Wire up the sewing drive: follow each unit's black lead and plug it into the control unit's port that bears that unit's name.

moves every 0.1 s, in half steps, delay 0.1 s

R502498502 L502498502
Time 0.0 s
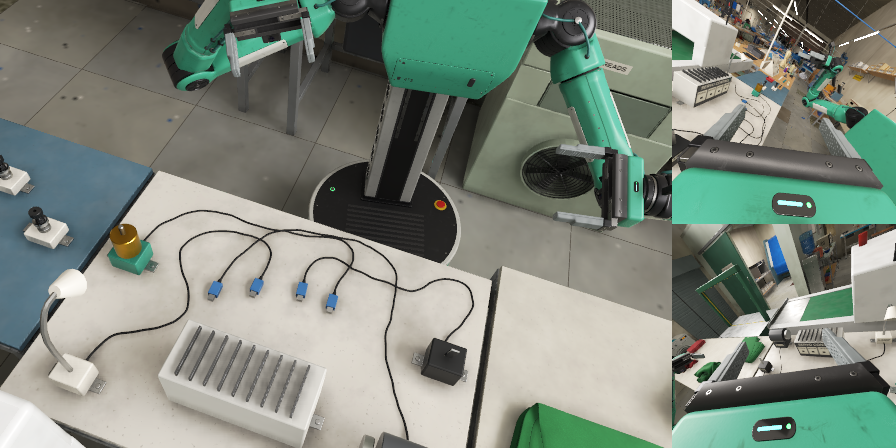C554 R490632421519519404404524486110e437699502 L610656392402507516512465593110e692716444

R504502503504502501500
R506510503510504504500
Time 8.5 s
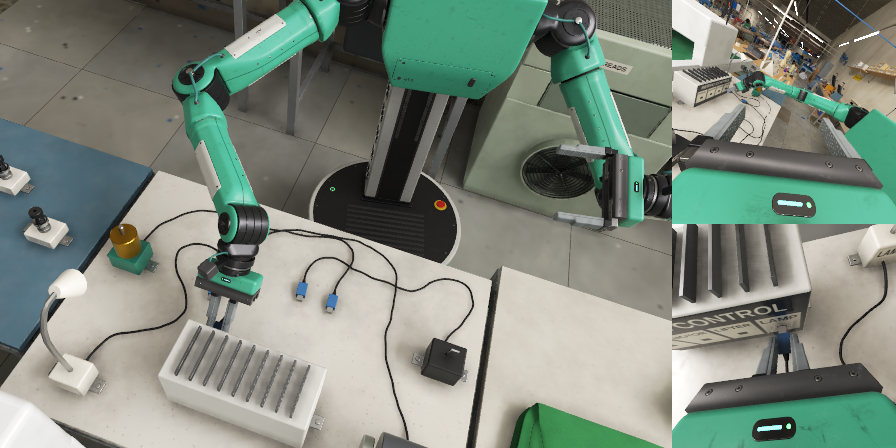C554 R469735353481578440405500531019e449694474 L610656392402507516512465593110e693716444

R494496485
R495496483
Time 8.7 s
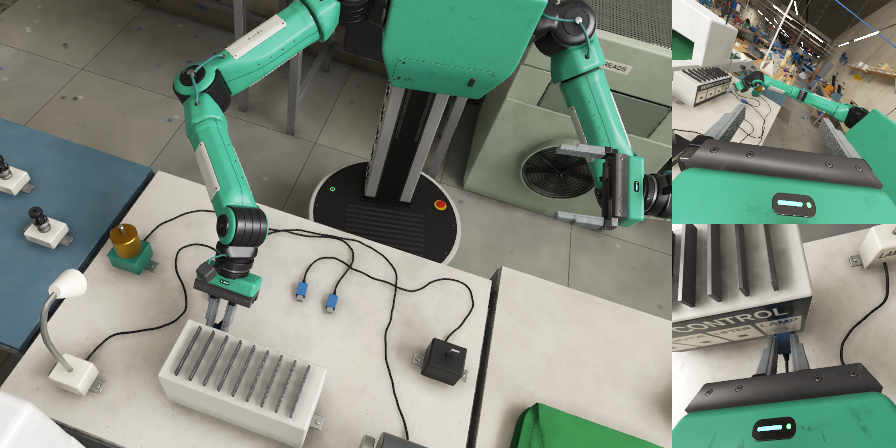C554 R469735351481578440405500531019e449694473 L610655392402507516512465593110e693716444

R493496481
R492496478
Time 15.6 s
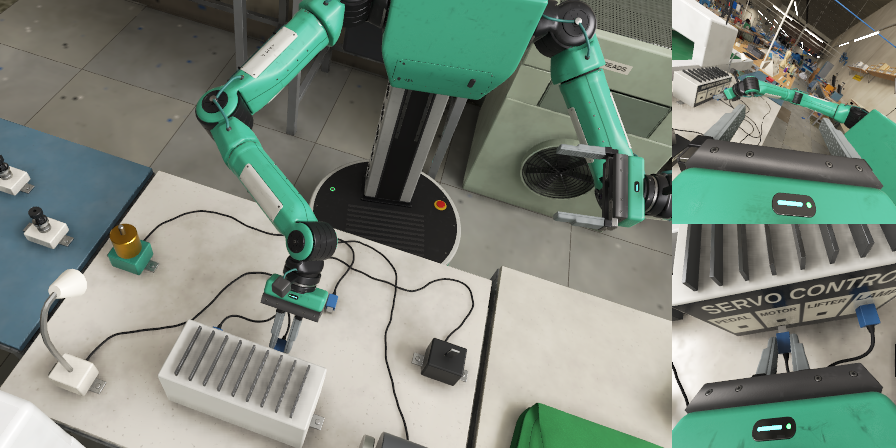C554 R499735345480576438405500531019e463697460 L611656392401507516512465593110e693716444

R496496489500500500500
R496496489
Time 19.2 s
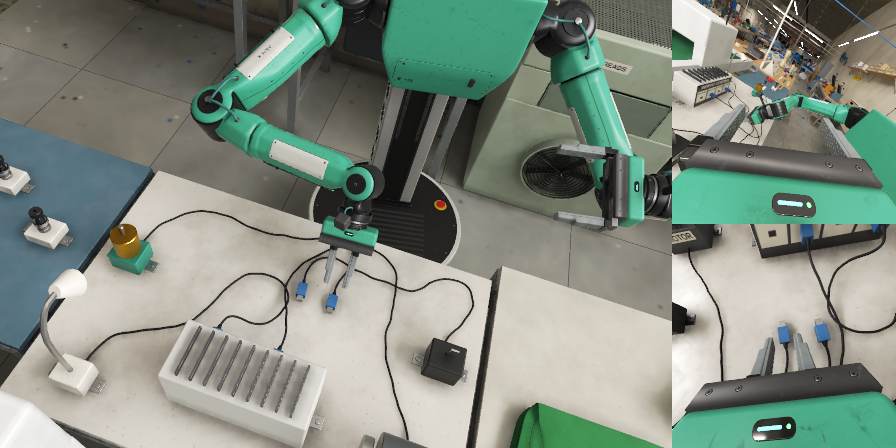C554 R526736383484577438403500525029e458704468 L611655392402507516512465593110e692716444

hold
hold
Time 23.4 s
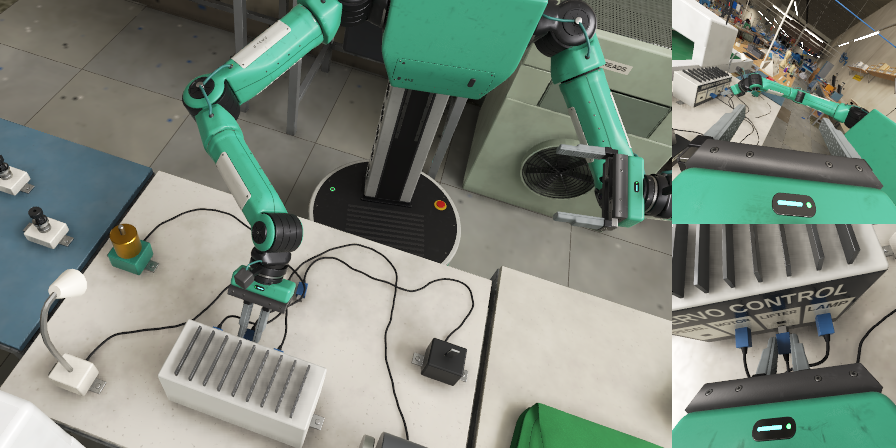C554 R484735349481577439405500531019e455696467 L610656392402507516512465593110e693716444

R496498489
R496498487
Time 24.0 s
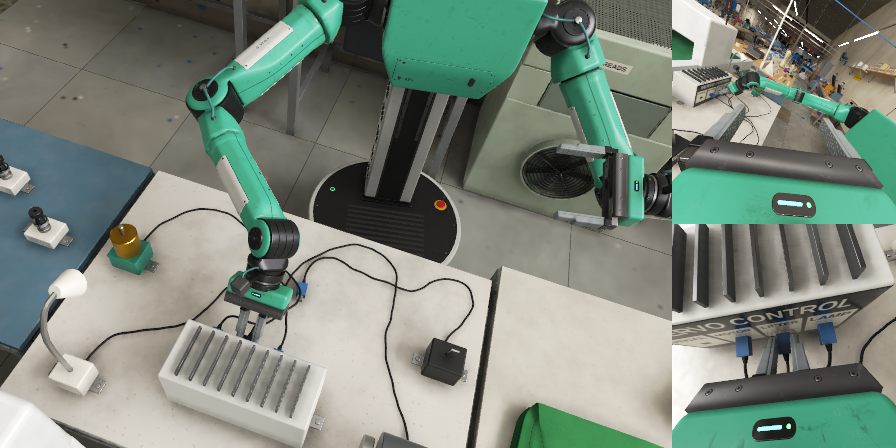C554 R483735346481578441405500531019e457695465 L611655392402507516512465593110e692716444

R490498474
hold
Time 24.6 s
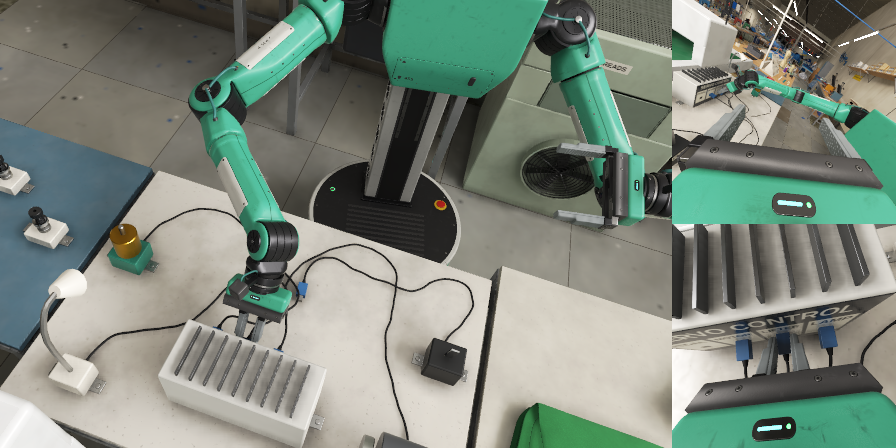C554 R483735345481579441405500531019e458695463 L611655392402507516512465593110e692716444

R501498506
hold
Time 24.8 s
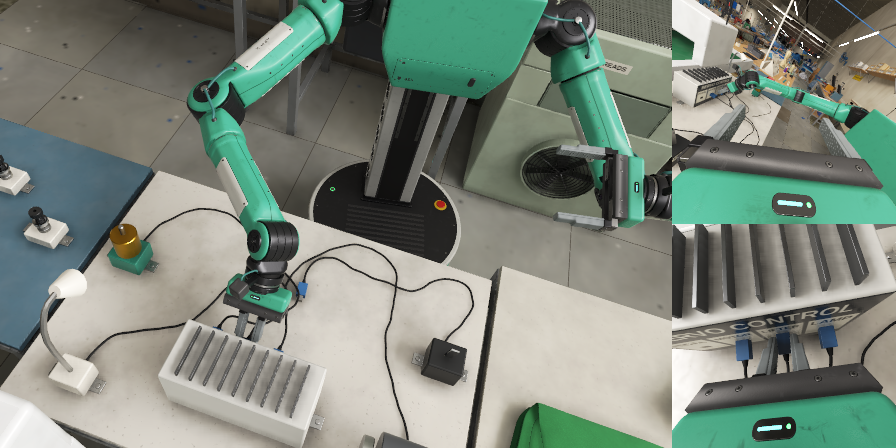C554 R483735345481578440405500531019e457695464 L610656391402507516512465593110e692716444

hold
R502498502500500500510
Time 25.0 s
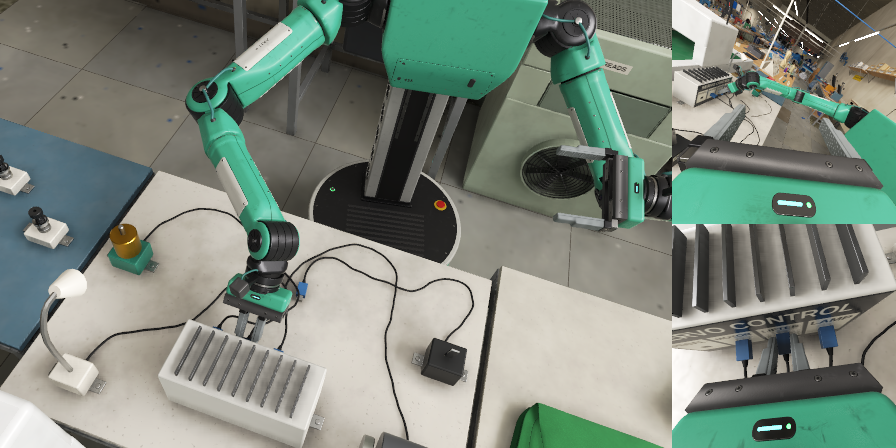C554 R483735345481577440405500531019e457696465 L610656391401507516512465593110e693716444

R502496502
R503486505e499490496
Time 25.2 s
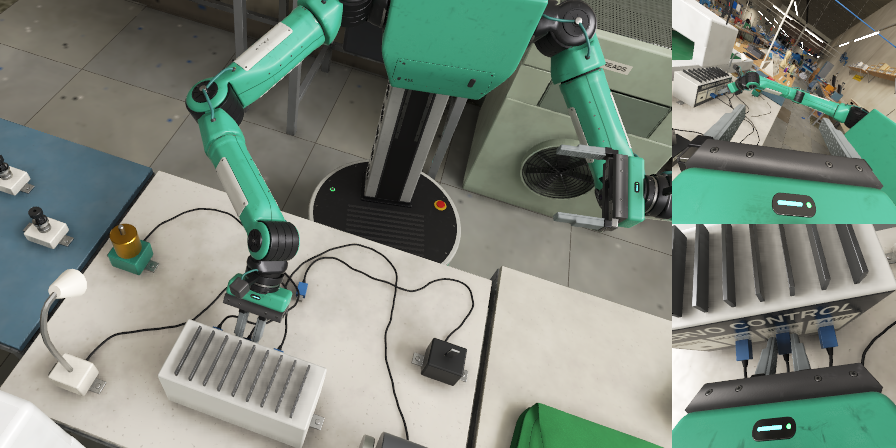C554 R483735345481577440405500531029e457696465 L611656392401507516512465593110e693716444

R506476513
R515466533500498500500
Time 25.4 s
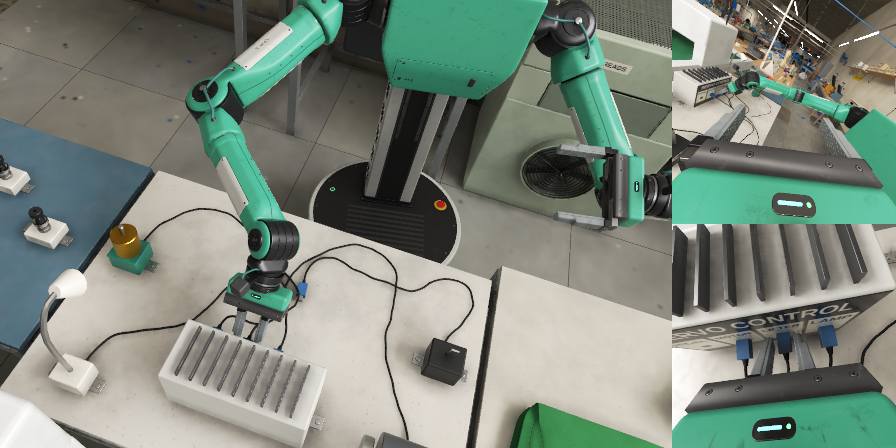C554 R483734345481577440405500531029e457695465 L610656392401507516512465593110e693716444

R527462553500496500500
R542470574500494500500
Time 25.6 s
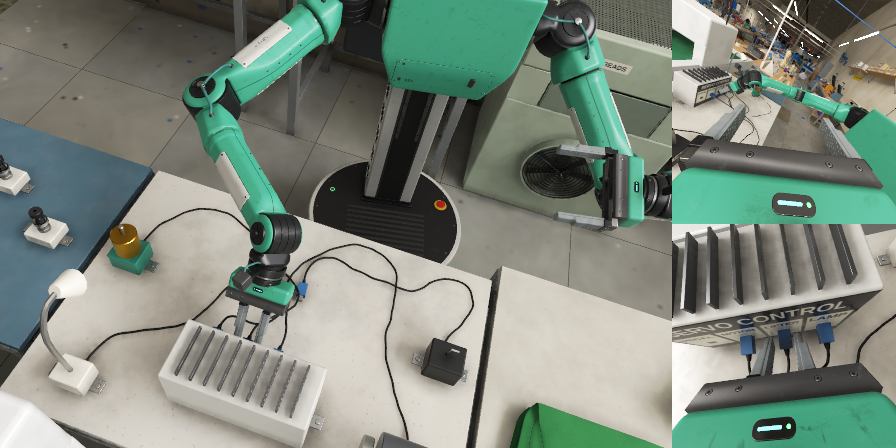C554 R485731348481577440405500530029e455694466 L610656392402507516512465593110e693716444

R554484586500494500500
R559498591500492500500
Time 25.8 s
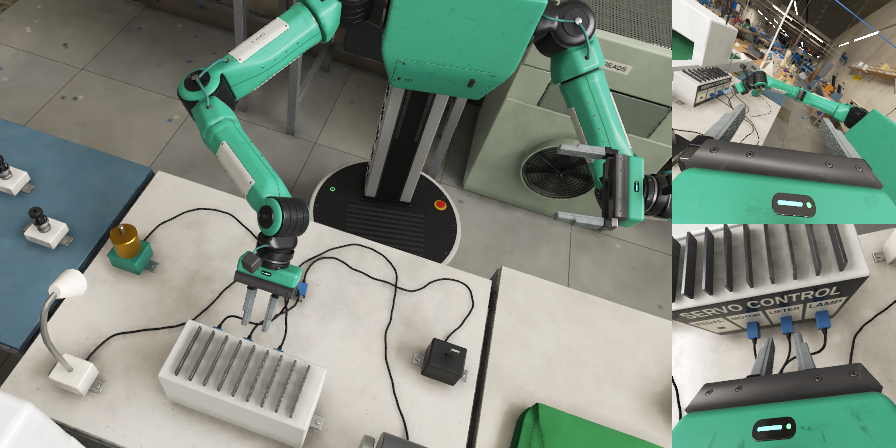C554 R489728355482577439404500529029e451693470 L610655392402507516512465593110e693716444

R559506591502492500500
R557516591502492500500
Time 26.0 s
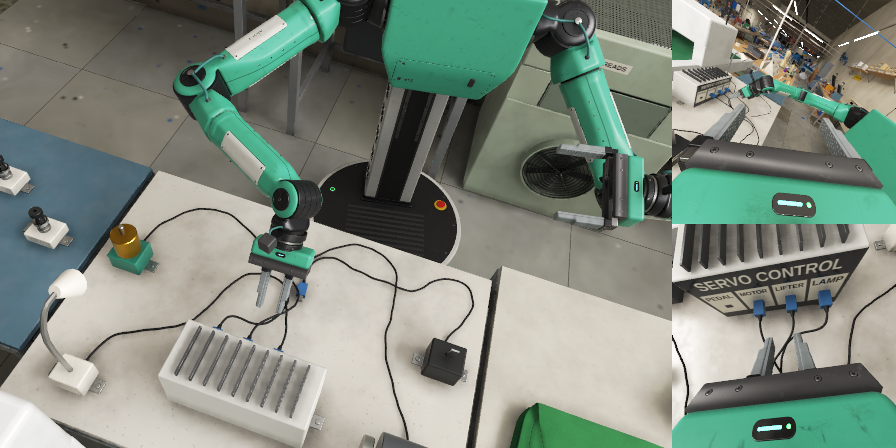C554 R495727365484577438403500526029e449694474 L610655392402507516512465593110e692716444

R558524589502492500500
R549530579500492500500e490512525
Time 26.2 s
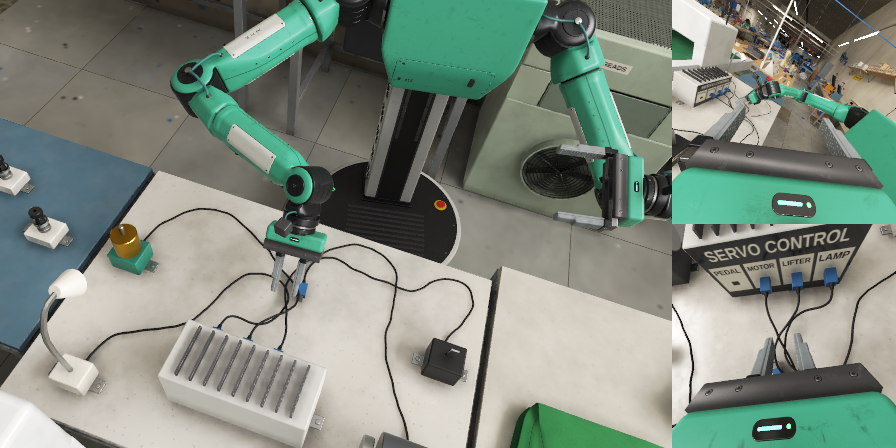C554 R501729374485577438403500523029e447695477 L610656392402507516512465593110e692716444

R541532568500494500500e492512521
R526530547502494498500e495510515
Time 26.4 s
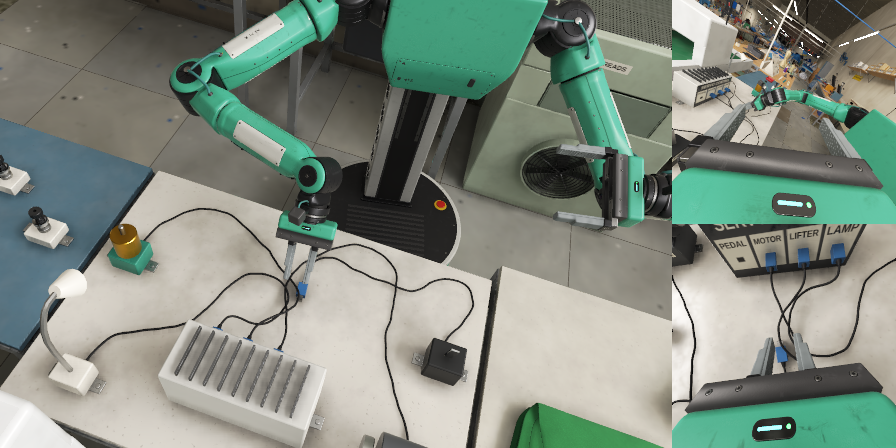C554 R506732383487577438402500520029e445696480 L610655392402507516512465593110e692716444

R515522529
R508510514
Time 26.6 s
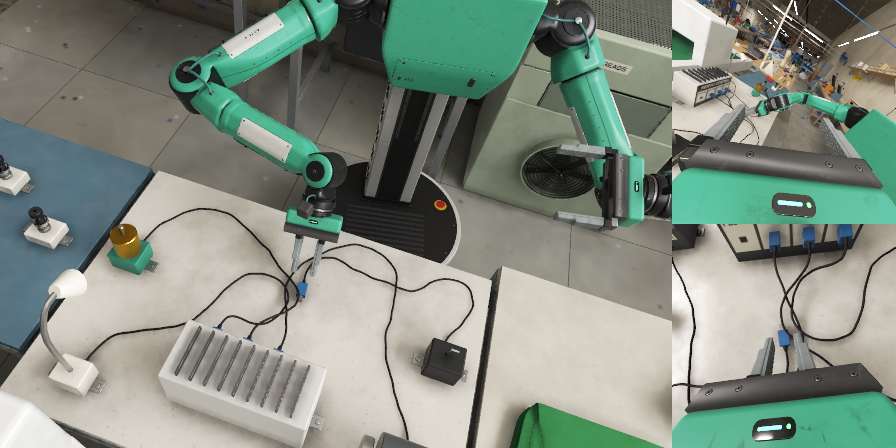C554 R510736389489578438402500518029e444698483 L610655392402507516512465593110e692716444

hold
hold
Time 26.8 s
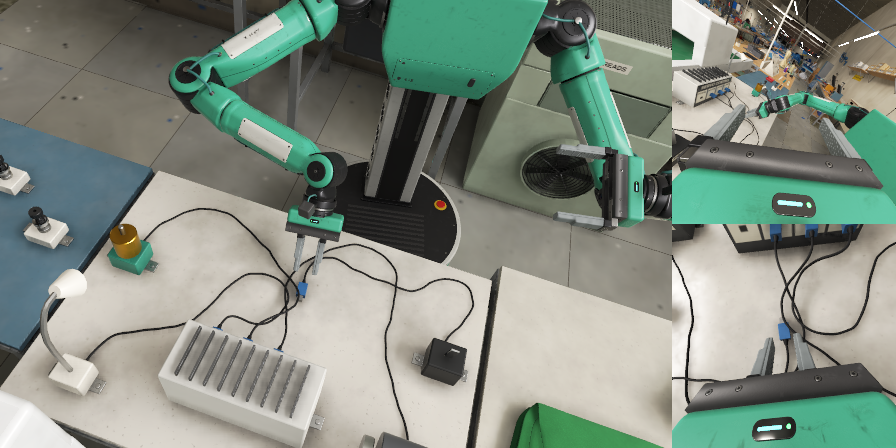C554 R510737390489578438402500518029e444698483 L610656392402507516512465593110e692716444

hold
R506498491
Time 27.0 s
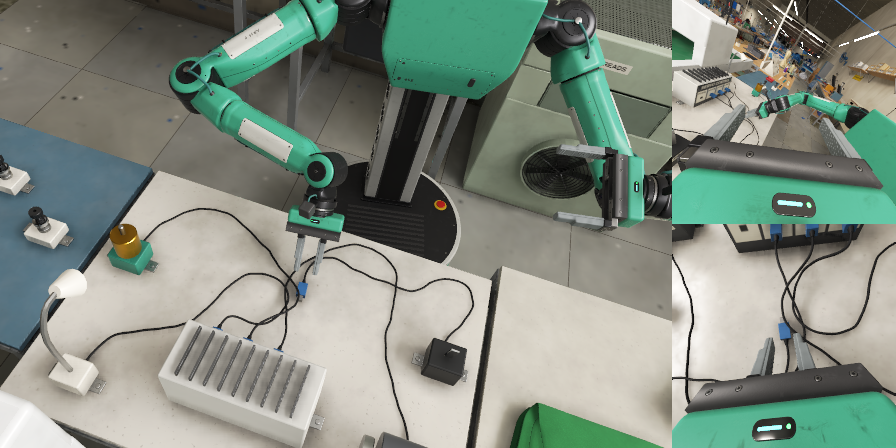C554 R510737390489578438402500518029e445698483 L610656392402507516512465593110e692716444

R512500480
R519504459
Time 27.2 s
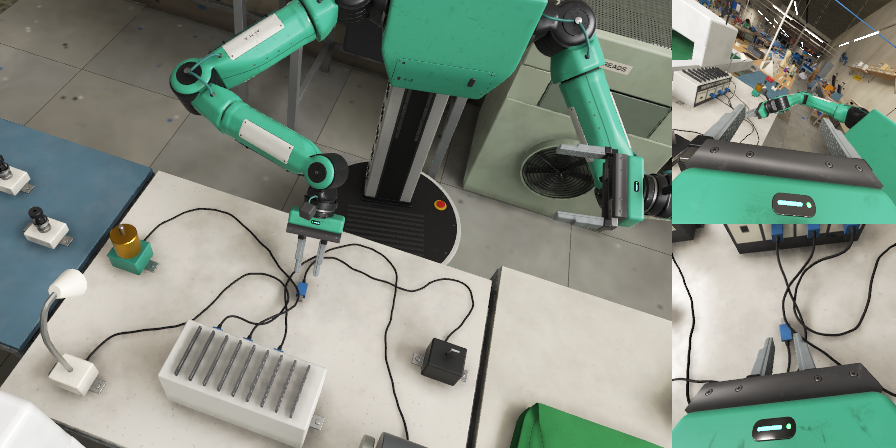C554 R511737388489578438402500518029e445698482 L610655392402507516512465593110e692716444

R524510441
R521518435
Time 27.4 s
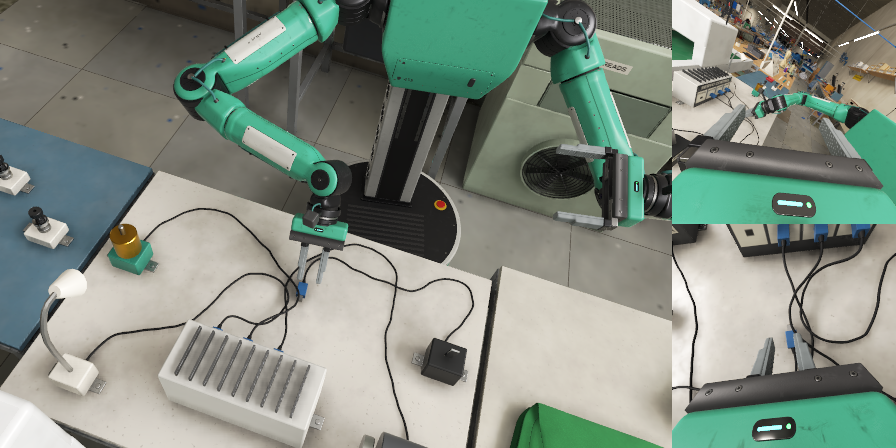C554 R513738383489578438402500518029e447699479 L610655392402507516512465593110e692716444

R507524444
R490522466
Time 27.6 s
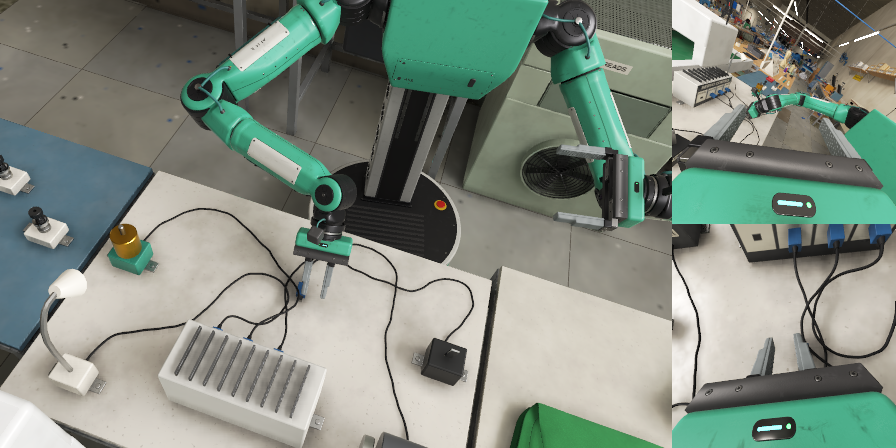C554 R515741374489578439402500518029e453702473 L611656392402507516512465593110e692716444

R473516489
R464510508
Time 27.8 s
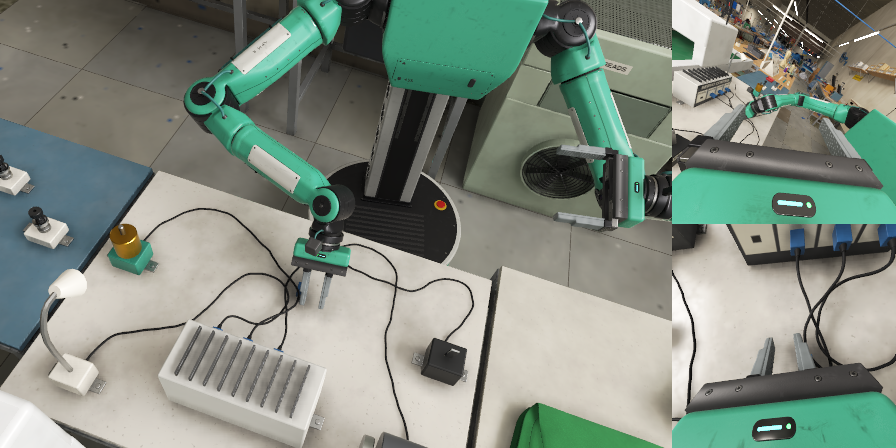C554 R514743373489578439402500518029e454702472 L611656392402507516512465593110e692716444

R464506518
R482506533
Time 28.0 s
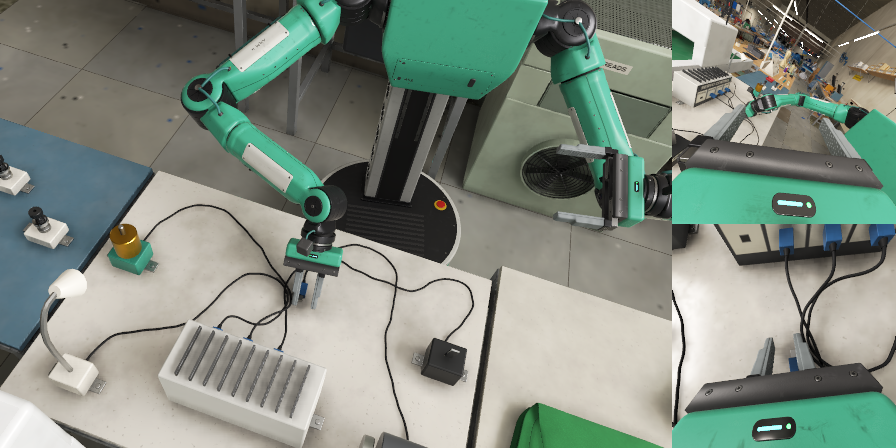C554 R510744374489578438402500518028e452702475 L610655392402507516512465593110e693716444

R498510544e484498522
R507508542
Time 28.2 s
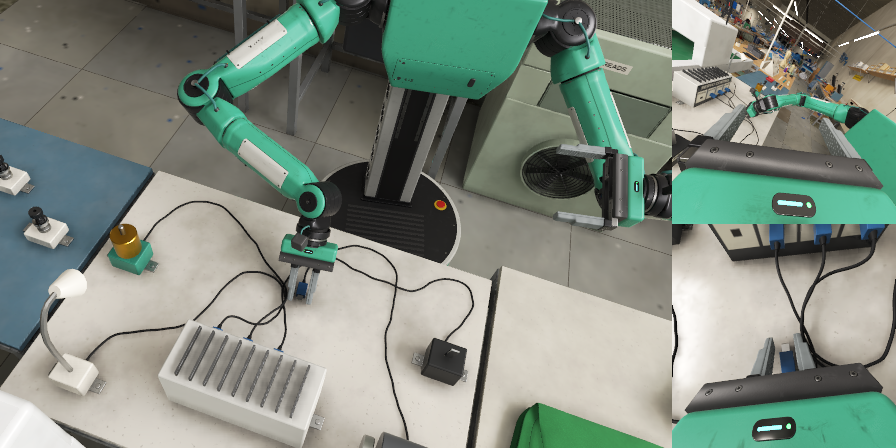C554 R508745377489578438402500518029e450702478 L610655392402507516512465593110e693716444

R505504531
R503502517
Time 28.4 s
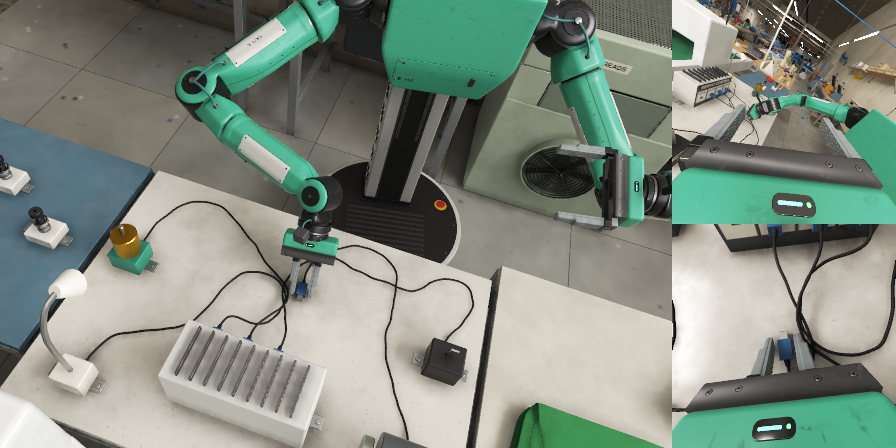C554 R509746382489578438402500518029e448701481 L611655392402507516512465593110e693716444

R501500506
hold
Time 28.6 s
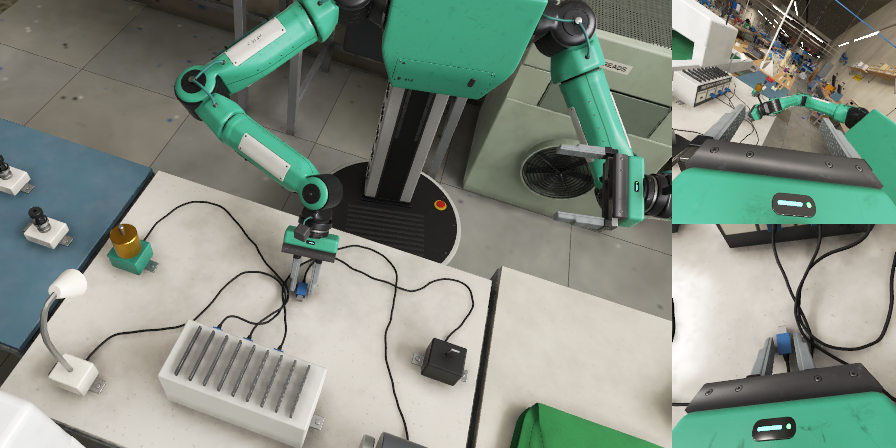C554 R509746383489578438402500518029e447701481 L610655392402507516512465593110e692716444

R500498502500500500471
hold
hold
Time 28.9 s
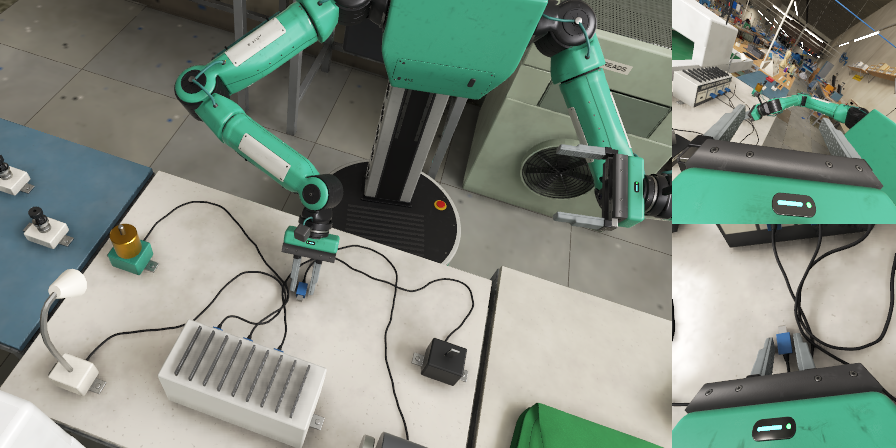C554 R509746383489578438402500518025e447701481 L610656392402507516512465593110e692716444

hold
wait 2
R502488500
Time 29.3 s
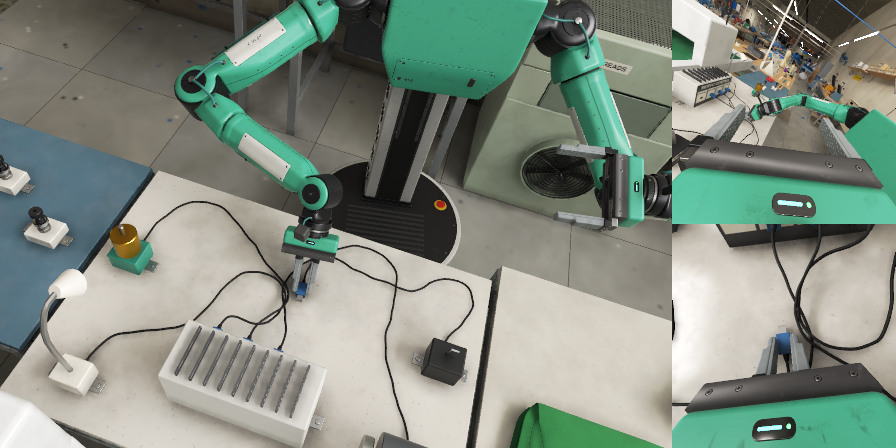C554 R509746383489578438402500518019e447701481 L610656392402507516512465593110e692716444

R502476498
R502456488500502500500
